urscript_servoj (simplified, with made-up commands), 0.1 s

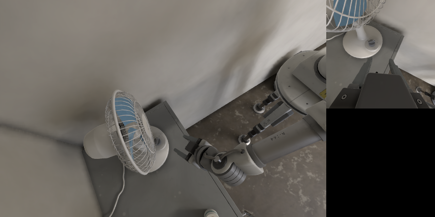R joints -21 51 -24 75 -27 49 90, 671 -70 113, 24 -60 -76, -92 -39 2, 50. Torso joints 229. Camera 686 58 749, -4 -42 -91, -85 49 -19
servoj([-0.3712, 0.8896, -0.4218, 1.3014, -0.4713, 0.8547, 1.5753])
rq_move(96)
set_torso([0.229])

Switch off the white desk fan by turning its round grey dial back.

servoj([-0.4256, 1.0399, -0.5071, 1.1631, -0.5015, 0.9462, 1.7206])
